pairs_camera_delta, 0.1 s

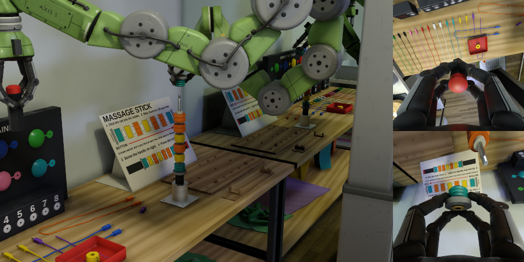R -64 -182 1607, -44 62 65, -71 19 -67, 32, tips 18 -24 146, 18 24 146, -18 5 146, -18 -6 145. L -393 -66 1031, 0 96 28, 74 -19 65, 0, tips 18 7 146, 18 -7 146, -18 -9 145, -18 6 145. Base. Camera 1414, 0 -96 -28

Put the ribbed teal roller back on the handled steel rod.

R: position x=+0 y=+6 z=-39 rotation rx=-0.4 ry=-4.8 rz=-2.1 grip=-15 thumb thumb_x=+0 thumb_y=+9 thumb_z=-3 index index_x=+0 index_y=-13 index_z=-4 middle middle_x=+0 middle_y=-11 middle_z=-5 ring ring_x=+0 ring_y=+11 ring_z=-5 | L: position x=+0 y=+0 z=+0 thumb thumb_x=-1 thumb_y=-10 thumb_z=-5 index index_x=+6 index_y=+15 index_z=-8 middle middle_x=+6 middle_y=+14 middle_z=-7 ring ring_x=+4 ring_y=-15 ring_z=-8 | base forward=+0 left=+0 turn_left=+0.0
